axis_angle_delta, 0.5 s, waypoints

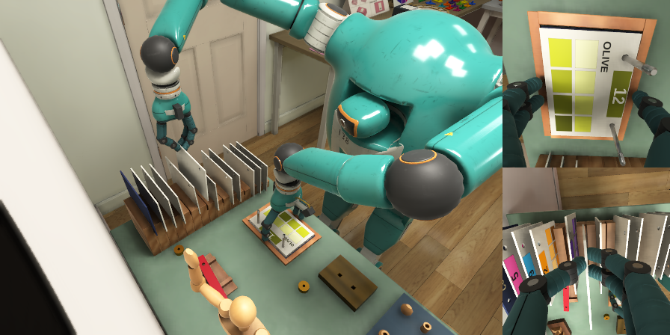R 494 -291 982, 0 0 -100, -100 1 0, 0, tips 0 -7 145, 12 7 146, -12 7 146. L 351 -42 791, 0 -1 -100, 100 1 0, 107, tips 0 64 145, 12 -59 146, -12 -59 146. Base. Camera 728 307 1472, -45 -58 -68, -78 62 -1

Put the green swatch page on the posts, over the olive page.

right position: -1.0 4.3 5.5; rotation: 0.08 0.97 -0.23 9.5; thumb: 0.0 2.4 -1.5; index: 0.0 -1.9 -1.0; middle: 0.0 -1.8 -1.0
left position: 0.2 -1.2 6.8; rotation: -0.05 -0.98 -0.18 14.8; gripper: 12.0; thumb: 0.0 0.5 0.0; index: 0.0 -1.0 0.0; middle: 0.0 -1.0 0.0
base: 0.0 0.0 0.0
